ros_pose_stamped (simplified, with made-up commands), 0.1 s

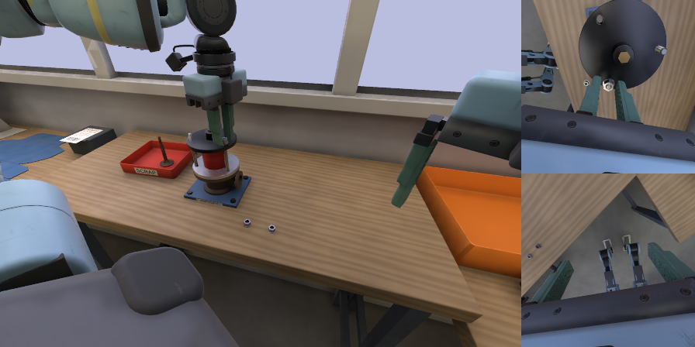R 432 17 207, 0 0 -100, 0 -100 0, 110. L 425 400 168, 0 1 -100, 98 18 0, 22. Camera 203 63 357, 57 58 -58, 71 -70 0
right_pose: {position: {x: 0.4316, y: 0.0171, z: 0.2068}, orientation: {x: 1.000, y: 0.000, z: 0.000, w: 0.000}}
right_gripper: {position: 0.1100}
left_pose: {position: {x: 0.4248, y: 0.4000, z: 0.1677}, orientation: {x: -0.639, y: -0.769, z: -0.002, w: 0.002}}
left_gripper: {position: 0.0224}

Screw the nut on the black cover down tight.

right_pose: {position: {x: 0.4318, y: 0.0171, z: 0.2068}, orientation: {x: 1.000, y: 0.000, z: 0.000, w: 0.000}}
left_pose: {position: {x: 0.4250, y: 0.3999, z: 0.1678}, orientation: {x: -0.586, y: -0.810, z: -0.002, w: 0.002}}
left_gripper: {position: 0.0027}
